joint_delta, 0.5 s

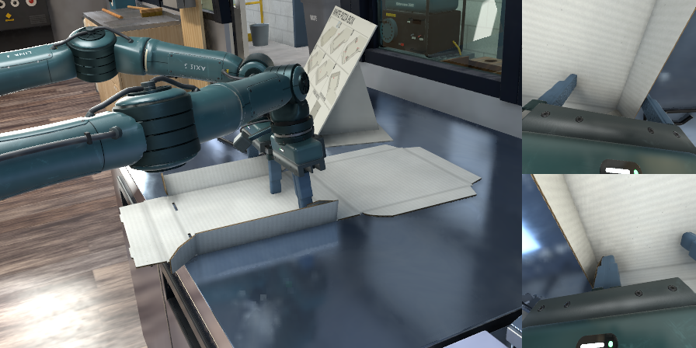R joints 91 -2 -100 37 -89 85 -136, 617 -41 928, 8 -10 -99, 7 99 -9, 0. L joints 95 11 -112 45 -74 79 -152, 621 140 917, 1 4 -100, 6 100 4, 109. Torso joints 382. Camera 241 -775 1339, 35 85 -39, 91 -40 -7

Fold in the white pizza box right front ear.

R571629520749583535751501 L488480486481489502504501 T498
